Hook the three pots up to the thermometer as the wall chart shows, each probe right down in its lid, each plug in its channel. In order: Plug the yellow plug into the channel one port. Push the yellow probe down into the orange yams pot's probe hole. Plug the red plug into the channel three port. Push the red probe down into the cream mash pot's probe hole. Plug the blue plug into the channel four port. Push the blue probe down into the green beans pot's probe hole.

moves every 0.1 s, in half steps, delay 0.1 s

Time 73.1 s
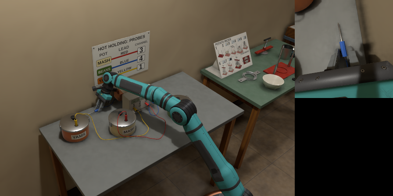C536 R428806626464588470436500577025

hold
hold
hold
R504492501
R504484501
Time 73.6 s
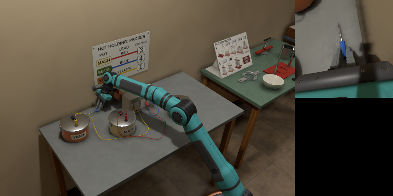C536 R428806626464588470436500576014

R508468500
R516448500
R527428500
R536416502
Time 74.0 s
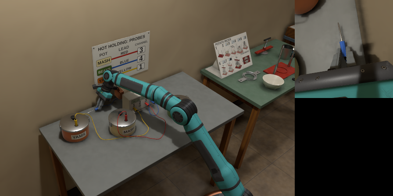C536 R429801626464588470436500577014

R538418503
R533432501
R522454501
R512476501
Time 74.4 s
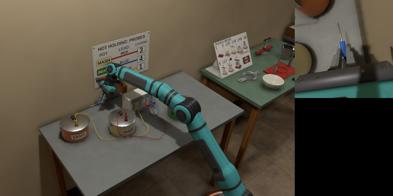C536 R434789626464588470436500577014

hold
hold
hold
R511490498502498500500
R519482498506498499500
